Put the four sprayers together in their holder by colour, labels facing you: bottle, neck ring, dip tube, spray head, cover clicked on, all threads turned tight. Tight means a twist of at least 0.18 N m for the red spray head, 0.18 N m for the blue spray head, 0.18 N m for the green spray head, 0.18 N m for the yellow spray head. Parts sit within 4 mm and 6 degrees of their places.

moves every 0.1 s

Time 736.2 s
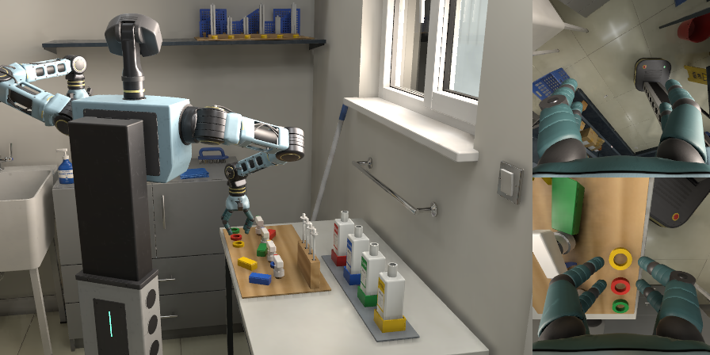C516 R472690739500600500402500480044t519470631i519530631m481530631r481470631e517599689 L327599770500600500595500470112t519566631i519434631m481434631r481566631e285553706

hold
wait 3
R501500498
hold
hold
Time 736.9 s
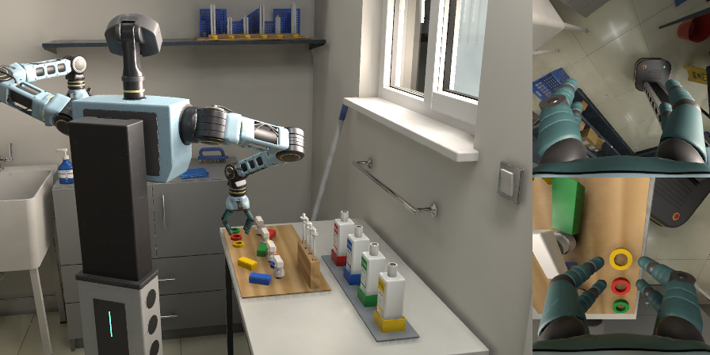C516 R472690739500600500402500480044t519470631i519530631m481530631r481470631e517599688 L327599770500600500595500470112t519566631i519434631m481434631r481566631e285553706

hold
R501507499
R501516499
R501525499
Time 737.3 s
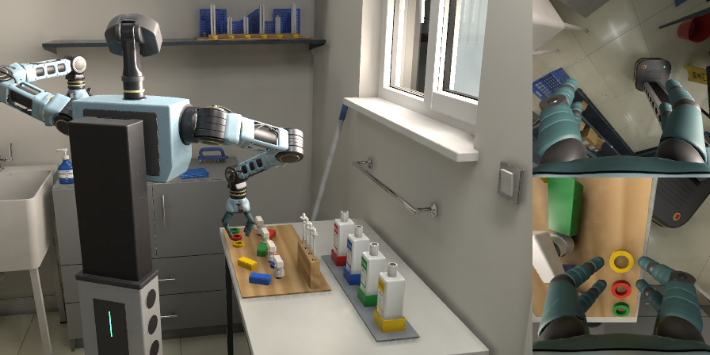C516 R472693739500600500402500480044t519470631i519530631m481530631r481470631e517600689 L327599770500600500595500470112t519566631i519434631m481434631r481566631e285553706

R500529499
R500526498
R500520498
R501511498
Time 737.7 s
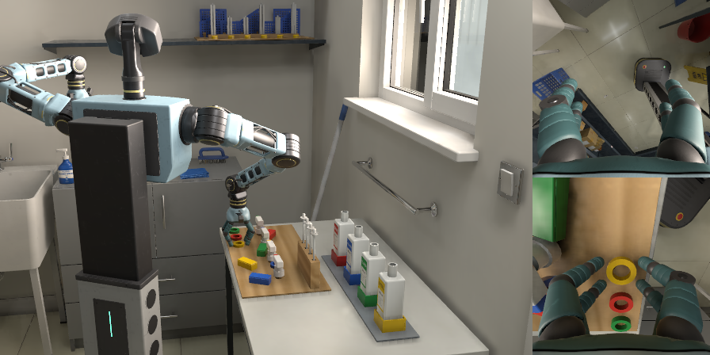C516 R472702739500600500402500480044t519470631i519530631m481530631r481470631e514605690 L327599770500600500595500470112t519566631i519434631m481434631r481566631e285553706

hold
hold
R500500499t500506500i500494500m500494500r500506500
Rt500512500i500488500m500488500r500512500
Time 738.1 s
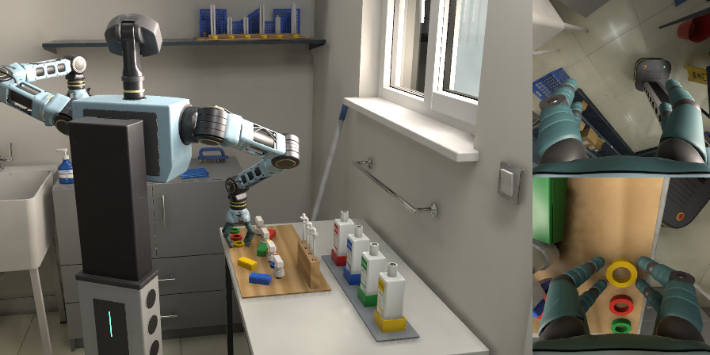C516 R473703739500600500402500480039t519472631i519528631m481528631r481472631e514605690 L327599770500600500595500470112t519566631i519434631m481434631r481566631e285553706

R500501499
Rt500505500i500495500m500495500r500505500
Rt500504498i500492497m500491497r500508497
Rt500510496i500483494m500483494r500517494
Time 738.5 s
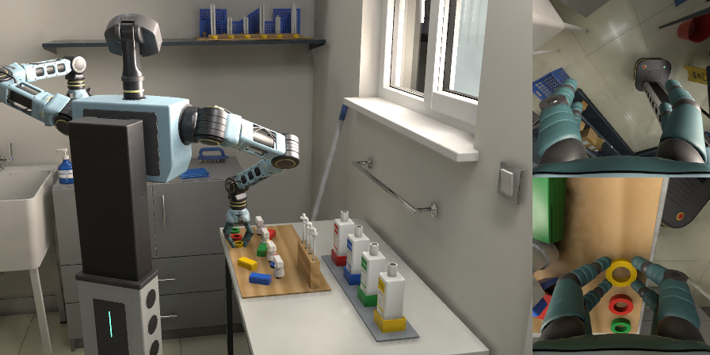C516 R472703739500600500402500480025t519480631i519521631m481521631r481479631e514605690 L326599770500600500595500470112t519566631i519434631m481434631r481566631e285553706

Rt500514495i500478491m500477491r500522491
hold
Rt500511496i500481492
hold
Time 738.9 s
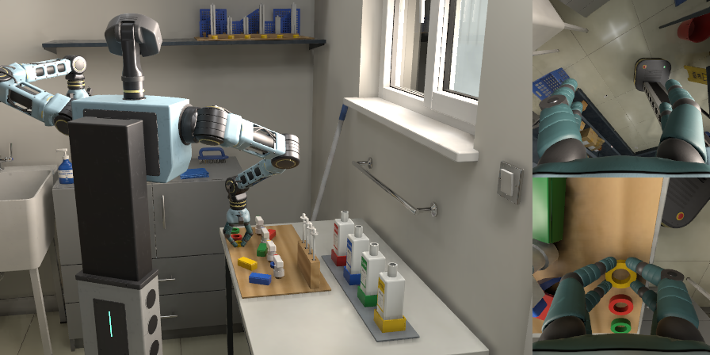C516 R472703739500600500402500480011t520487628i519514629m481521631r481479631e514605690 L326599770500600500595500470112t519566631i519434631m481434631r481566631e285553707

hold
R501490498
R503477497
R508458491t499503499i500490496m500482494r500518494
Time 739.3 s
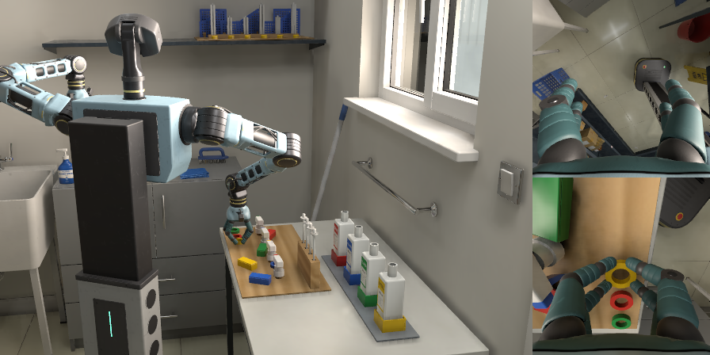C516 R473698739500600500402500480011t520487628i519513628m481520631r481478631e515604689 L327599770500600500595500470112t519566631i519434631m481434631r481566631e285553706

R513445483t499502499i500492497m500485494r500516494e523469478
R522439473t499504498i500490496m500482493r500519493
R529440464t499506498i500488495m500480492r500521492
R535446456i500487494r500522491
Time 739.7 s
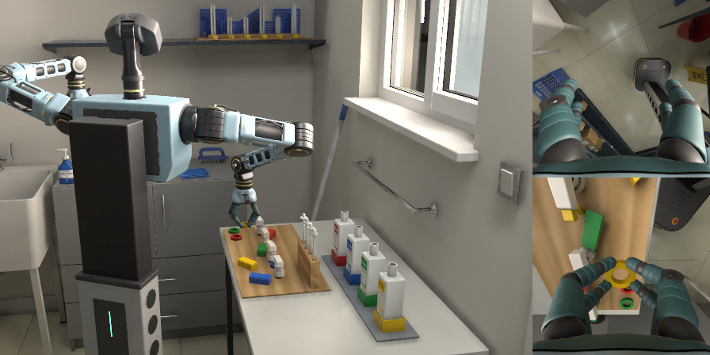C516 R480679730500600501402500480011t519486628i519513628m481520630r481478631e524593678 L327599770500600500595500470112t519566631i519434631m481434631r481566631e285553706

R539451451m500479492
R542457447
R544462445
R545467443
